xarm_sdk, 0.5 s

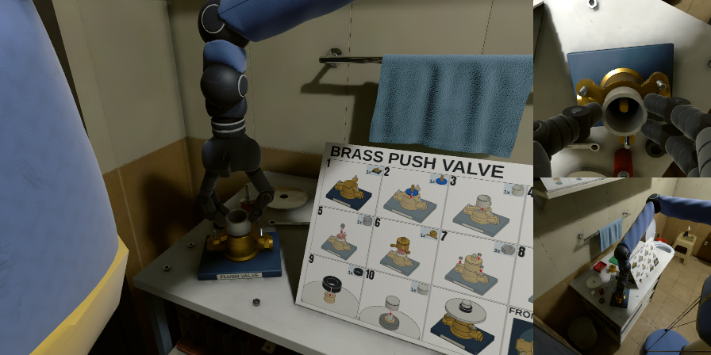R 610 16 915, 7 2 -100, -24 97 0, 41, tips 0 -32 176, 15 32 178, -15 32 178. Camera 69 -281 1276, 84 36 -42, 37 -93 -4
arm.set_servo_cartesian([610.1, 15.8, 915.3, 179.8, 4.4, -166.0])
arm.set_gripper_position(231)
arm.move_thumb(0.0, -32.0, 176.4)
arm.move_index(15.2, 32.2, 177.9)
arm.move_middle(-15.2, 31.5, 177.7)

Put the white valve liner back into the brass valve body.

arm.set_servo_cartesian([615.2, 17.4, 912.3, 179.9, -0.4, -166.0])
arm.set_gripper_position(148)
arm.move_thumb(0.0, -22.9, 173.9)
arm.move_index(15.2, 24.6, 176.0)
arm.move_middle(-15.2, 24.5, 176.1)
